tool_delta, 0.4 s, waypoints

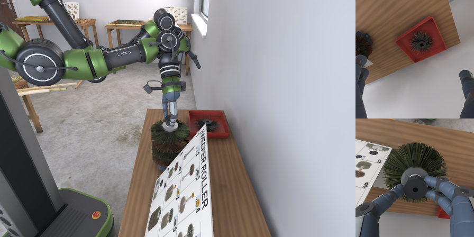R -12 387 603, 0 100 1, -23 -1 97, 31, tips 0 -24 145, 12 24 146, -12 23 146. L 59 328 908, 29 93 -24, 63 0 78, 126, tips 0 84 140, 12 -83 141, -12 -83 141. Base. Camera 601, 2 54 84, 100 -3 0

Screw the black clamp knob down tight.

R501500500501501479506t500496500i500505500m500504500 L500500500t500500500i500500500m500500500 B500500500
